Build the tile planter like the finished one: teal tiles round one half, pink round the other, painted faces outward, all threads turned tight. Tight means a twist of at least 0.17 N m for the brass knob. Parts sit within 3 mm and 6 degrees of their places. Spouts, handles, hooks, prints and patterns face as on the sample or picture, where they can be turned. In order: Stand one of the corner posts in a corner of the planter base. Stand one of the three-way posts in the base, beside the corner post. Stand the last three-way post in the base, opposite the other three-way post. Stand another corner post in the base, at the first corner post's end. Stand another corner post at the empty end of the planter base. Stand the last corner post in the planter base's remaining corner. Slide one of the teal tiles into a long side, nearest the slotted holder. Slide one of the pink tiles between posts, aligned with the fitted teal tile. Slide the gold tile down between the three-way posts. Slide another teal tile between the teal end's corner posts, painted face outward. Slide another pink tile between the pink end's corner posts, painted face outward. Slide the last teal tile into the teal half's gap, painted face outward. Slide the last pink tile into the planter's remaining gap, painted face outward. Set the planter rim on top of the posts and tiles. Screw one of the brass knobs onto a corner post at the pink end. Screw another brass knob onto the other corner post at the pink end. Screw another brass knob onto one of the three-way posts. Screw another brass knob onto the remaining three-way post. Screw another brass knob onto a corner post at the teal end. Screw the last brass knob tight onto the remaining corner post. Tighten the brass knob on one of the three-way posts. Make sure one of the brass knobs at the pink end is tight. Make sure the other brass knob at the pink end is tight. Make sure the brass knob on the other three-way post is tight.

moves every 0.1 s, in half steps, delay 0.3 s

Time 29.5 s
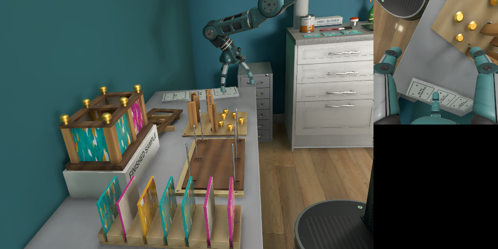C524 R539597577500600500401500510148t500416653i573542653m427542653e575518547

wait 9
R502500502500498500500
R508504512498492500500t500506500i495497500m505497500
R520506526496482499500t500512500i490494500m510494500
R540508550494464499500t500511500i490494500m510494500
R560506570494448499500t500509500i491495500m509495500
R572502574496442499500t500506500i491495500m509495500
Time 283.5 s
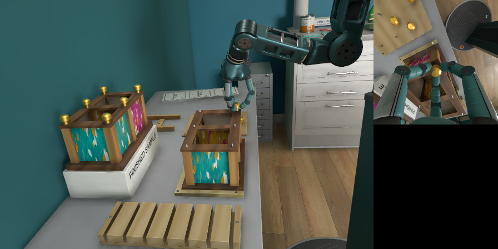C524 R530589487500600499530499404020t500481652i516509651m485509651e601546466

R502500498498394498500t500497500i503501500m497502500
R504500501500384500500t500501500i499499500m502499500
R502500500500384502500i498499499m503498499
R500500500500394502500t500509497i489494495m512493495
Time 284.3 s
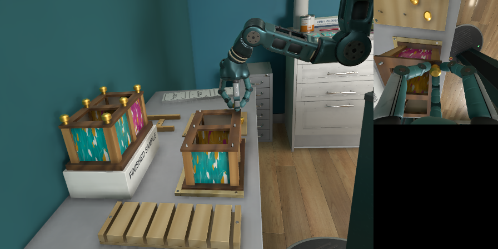C524 R530589487501600500584499446021t500480652i516509650m484509652e607547466

R498500500502618500500t500504498i496497498m506497497
R498498502502612500500t500498500i502501500m498501500
R500498502500576500500t500497500i503501500m497501500
R500498502500532500500t500497500i503502500m497502500
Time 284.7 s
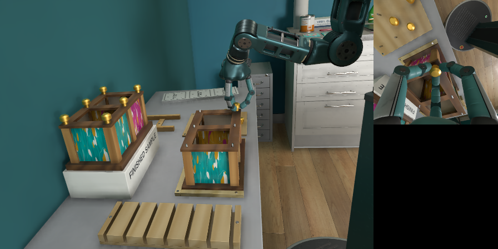C524 R530589487500600499530499405020t500481651i515509651m484509652e601546466

hold
hold
Rt500499501i501501501m498501501
Rt500499501i502501501
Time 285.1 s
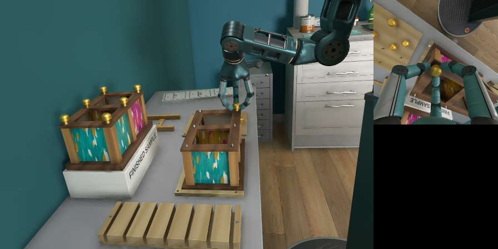C524 R530589488499600500486500401027t500478651i518511651m481511652e593545466

R498502498
Rt500499500
hold
hold
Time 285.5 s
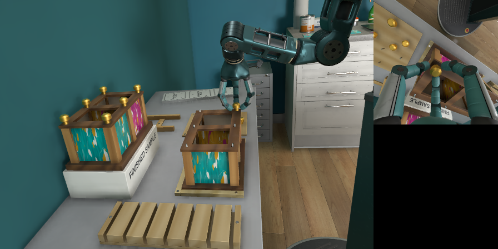C524 R530589487500600500486500401030t500476652i520511652m480512653e592545466

R500500500500454500500
R500502500500408500500
R502502500500386500500
R504500501500384500500t500502501i499499501m503498500
R502498500500382500500t500504501i497498501m505497500
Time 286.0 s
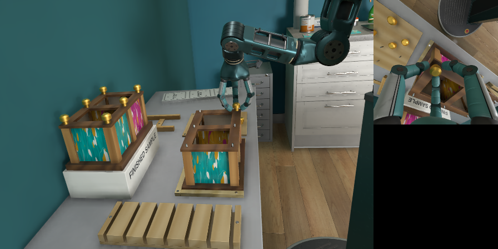C524 R530589487500600500497500400031t500476652i520512652m479512653e594545466

R500498500500398502500t500505500
R498498502500476502500t500502499i499499499m502499499
R500500500500560500500t500505498i494497497m506497497
R500500498500606500500t500508497i491495496m509495496
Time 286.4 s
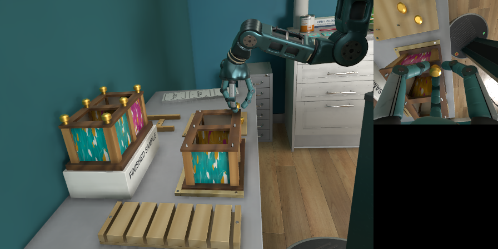C524 R530589487501600500571499430028t500477653i520511653m482511653e606547466

R500500500502618500500t500506498i493496497m507496497
R500500500502618500500t500502500i499499500m501499500
R500500500500604500500t500498500i502501500m498501500
R500500500500526500500t500498500i503502501m497502501
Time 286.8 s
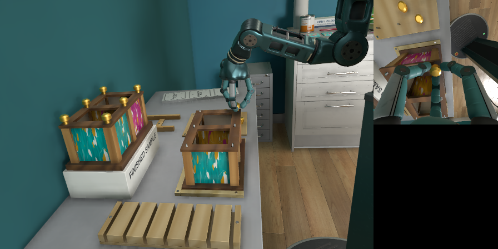C524 R530589487500600499556499417021t500480652i516509651m485509652e604547466

R502500500500440498500t500497499i503502500m497502500
R502500500500392498500t500497500i503502500m497502500
R502500500500382500500t500503500i498499500m502499500
R500500500500382502500t500503499i496498499m504497498
